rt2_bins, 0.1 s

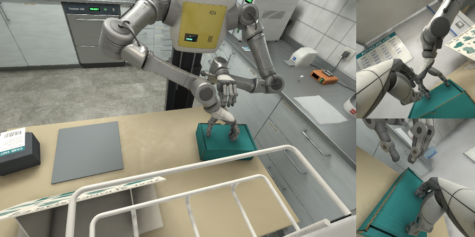R 622 37 91, 21 0 -98, 14 99 3, 81, tips 11 3 133, 24 100 135, 7 99 135, -11 100 131. L 508 69 166, 74 -1 -67, -67 0 -74, 20, tips 16 -32 135, 25 -68 136, 6 -69 136, -12 -69 132. Base. Camera 1089 -269 686, -68 16 -72, 11 99 12

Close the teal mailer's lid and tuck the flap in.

0 128 128 140 128 128 128 60 128 128 128 128 128 128 128 128 128 128 128 128 128 128 128 128 128 128 206 128 128 128 128 128 128 128 128 128 128 128 128 128 128 128
